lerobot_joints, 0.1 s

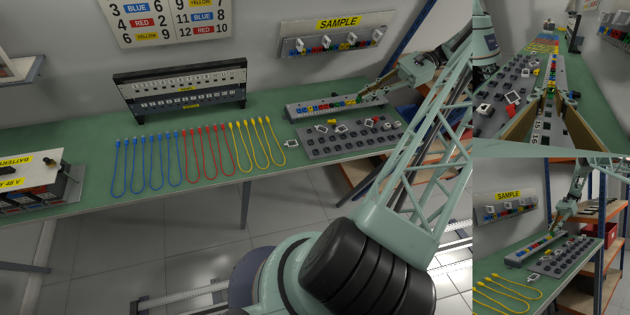R joints 53 74 50 33 107 -149, 666 -543 931, 0 87 -50, 100 0 0, 20. Torso joints 163. Base. Camera 49 195 1579, 53 -12 -84, -22 -98 0
{"j1.pos": 52.7, "j2.pos": 73.9, "j3.pos": 50.4, "j4.pos": 33.0, "j5.pos": 106.9, "j6.pos": -148.6, "grip.pos": 12, "t1.pos": 162.9, "forward.pos": 0.0, "left.pos": 0.0, "turn_left.pos": 0.0}

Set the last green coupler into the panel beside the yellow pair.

{"j1.pos": 52.7, "j2.pos": 74.3, "j3.pos": 50.4, "j4.pos": 33.0, "j5.pos": 106.4, "j6.pos": -148.8, "grip.pos": 7, "t1.pos": 162.9, "forward.pos": 0.0, "left.pos": -0.1, "turn_left.pos": 0.0}
